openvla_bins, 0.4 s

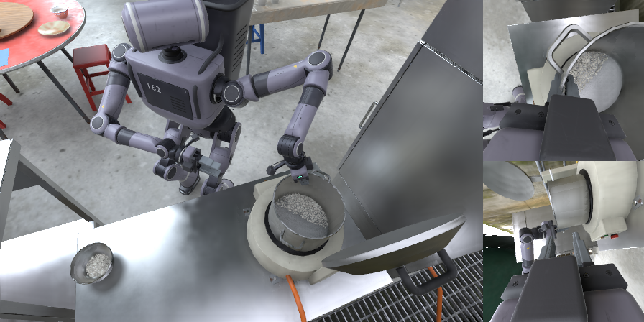R -90 32 864, 92 38 -14, -10 55 83, 36. L 228 68 872, 40 53 75, 2 81 -59, 11. Camera 974, 3 -58 -82

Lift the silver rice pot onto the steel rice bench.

128 128 128 128 128 128 99 129 125 130 127 146 154 0
